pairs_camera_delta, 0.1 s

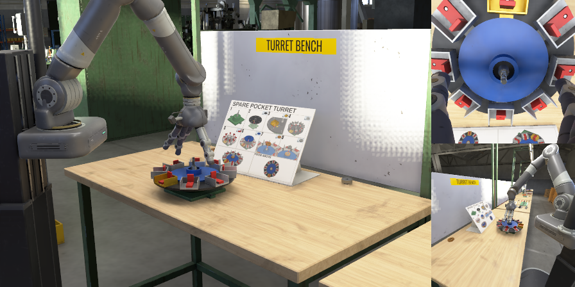R -78 38 1808, 2 97 23, -66 -16 73, 152, tips 0 -91 176, 30 125 157, 0 90 178, -30 124 158. Base. Camera 1450, -3 -97 -23

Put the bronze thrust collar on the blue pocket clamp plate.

position x=+7 y=-9 z=+0 grip=-16 thumb thumb_x=+0 thumb_y=+11 thumb_z=+0 index index_x=+0 index_y=-1 index_z=+0 middle middle_x=+0 middle_y=-12 middle_z=+0 ring ring_x=+0 ring_y=+1 ring_z=-1 | base forward=+0 left=+0 turn_left=+0.0
